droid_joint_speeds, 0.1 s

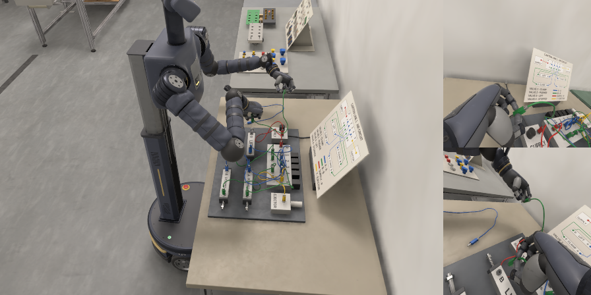R joints 53 20 -90 124 18 -76 69, 357 82 140, 0 13 -99, 81 58 8, 0, tips 18 37 105, 19 55 108, 7 45 63, -10 43 56, -22 41 51. L joints -2 36 7 104 86 -56 17, 501 246 188, 5 -86 -51, -100 -5 -1, 2, tips 18 -34 106, 18 -57 108, 6 -45 62, -10 -42 56, -22 -42 51. Torso joints 780. Base. Camera 508 -1379 1250, -16 73 -66, 98 17 -4

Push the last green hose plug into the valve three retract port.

[-0.19, 0.03, -0.12, -0.16, -0.26, 0.19, 0.02, 1.00, 0.000, 0.000, 0.000, 0.000, 0.000, 0.000, 0.000, 0.000, 0.000, 0.000, 0.000, 0.000, 0.000, 0.000, 0.000, -0.29, -0.21, 0.12, 0.29, 0.08, 0.19, 0.19, 1.00, 0.000, 0.000, 0.000, 0.000, 0.000, 0.000, 0.000, 0.000, 0.000, 0.000, 0.000, 0.000, 0.000, 0.000, 0.000, 0.000, 0.000, 0.000, 0.00]
